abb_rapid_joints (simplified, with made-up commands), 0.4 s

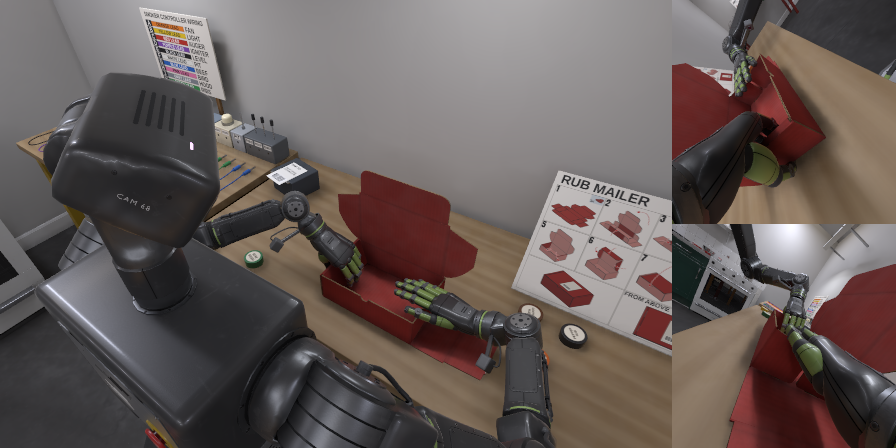R joints 31 36 -39 71 119 -71 -86, 451 -132 9, -6 55 -83, 10 83 55, 29, tips 51 105 75, 27 144 97, 4 154 102, -18 145 97, -39 123 85. L joints 36 34 -44 95 74 -70 -58, 464 110 21, 18 -1 -98, 2 100 -1, 36, tips 15 -28 124, 21 -80 125, 4 -78 126, -13 -75 121, -28 -70 109. Torso joints 426. Base. Camera -102 -349 797, 60 49 -64, 59 -80 -6
T_ROB_R: MoveAbsJ [31.2,36.3,-39.1,71.1,118.9,-71.0,-85.8], v10, fine, tool0;
T_ROB_R: g_MoveTo 29.1;
T_ROB_R: Set_thumb [51.5,104.6,75.4];
T_ROB_R: Set_index [26.9,143.7,96.8];
T_ROB_R: Set_middle [4.3,153.5,101.9];
T_ROB_R: Set_ring [-17.8,144.9,97.3];
T_ROB_R: Set_little [-38.7,123.3,85.2];
T_ROB_L: MoveAbsJ [36.4,34.5,-43.7,95.1,73.6,-69.9,-57.8], v10, fine, tool0;
T_ROB_L: g_MoveTo 35.7;
T_ROB_L: Set_thumb [15.1,-28.3,124.3];
T_ROB_L: Set_index [20.7,-79.8,125.4];
T_ROB_L: Set_middle [4.2,-78.2,125.7];
T_ROB_L: Set_ring [-12.8,-74.7,121.4];
T_ROB_L: Set_little [-27.7,-69.7,109.2];
Set_torso [425.9];
Set_base [0.0,0.0,0.0];

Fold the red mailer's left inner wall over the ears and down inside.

T_ROB_R: MoveAbsJ [30.9,35.6,-39.7,69.2,118.1,-70.8,-86.5], v30, fine, tool0;
T_ROB_R: g_MoveTo 31.3;
T_ROB_R: Set_thumb [50.0,102.5,79.8];
T_ROB_R: Set_index [26.9,143.0,96.3];
T_ROB_R: Set_middle [4.1,153.1,102.3];
T_ROB_R: Set_ring [-17.8,145.0,97.1];
T_ROB_R: Set_little [-40.6,121.6,87.0];
T_ROB_L: MoveAbsJ [37.7,34.1,-44.8,95.4,71.6,-71.4,-55.9], v20, fine, tool0;
T_ROB_L: g_MoveTo 30.7;
T_ROB_L: Set_thumb [15.2,-33.6,124.3];
T_ROB_L: Set_index [20.7,-80.0,125.4];
T_ROB_L: Set_middle [4.2,-78.0,125.7];
T_ROB_L: Set_ring [-12.7,-73.9,121.3];
T_ROB_L: Set_little [-27.7,-69.8,109.1];
Set_base [0.0,0.1,0.0];
